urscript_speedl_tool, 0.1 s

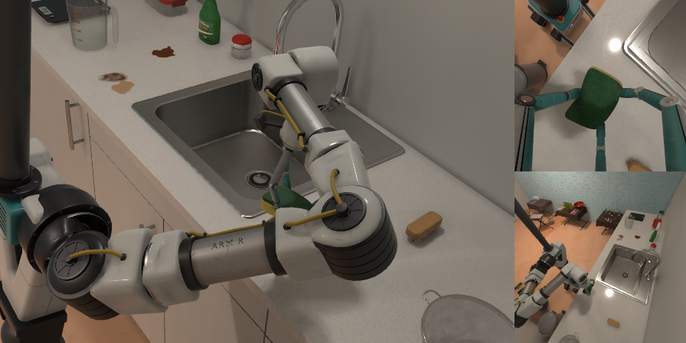R 136 823 994, 0 100 0, 69 0 72, 65, tips 0 -39 200, 33 21 200, -33 20 200. Base. Camera 1852, 5 60 80, 100 -8 0

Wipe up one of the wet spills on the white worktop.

speedl(in_tool([0.000, 0.000, 0.000, 0.00, 0.00, 0.00]), a=5)
rq_move(182)
set_thumb([0.000, 0.000, 0.000])
set_index([0.000, 0.000, 0.000])
set_middle([0.000, 0.000, 0.000])
set_base([0.013, 0.239, 0.00])
